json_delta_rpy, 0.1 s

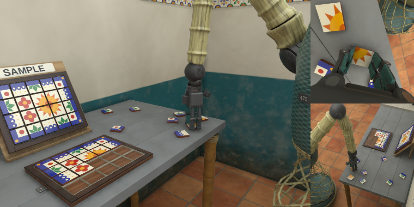R 468 -317 22, 0 0 -100, -8 100 0, 49. Base. Camera 723 671 410, -8 -96 -28, -100 9 -1

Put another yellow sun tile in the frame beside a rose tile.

{"arm": {"position": {"x": 0.1, "y": -0.4, "z": 4.6}, "grip": 0.37}}
